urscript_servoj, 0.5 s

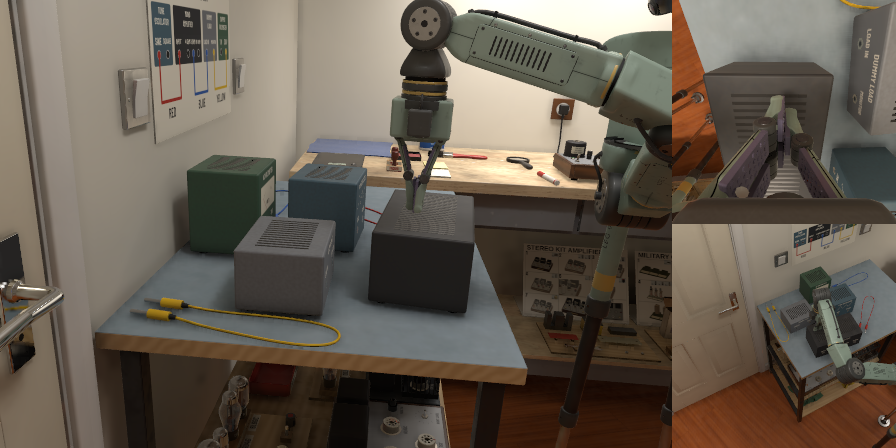R joints -62 118 74 90 -119 -105 -98, 700 86 167, 0 0 -100, 89 -46 0, 0. Torso joints 610. Base. Camera 1028 834 386, -25 -92 -31, -97 25 4
servoj([-1.0813, 2.0575, 1.2841, 1.5670, -2.0750, -1.8250, -1.7146])
rq_move(255)
set_torso([0.610])
set_base([0.000, 0.000, 0.0000])

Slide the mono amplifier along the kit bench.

servoj([-1.0831, 2.0570, 1.2839, 1.5664, -2.0747, -1.8255, -1.7122])
set_base([0.032, -0.079, -0.0001])
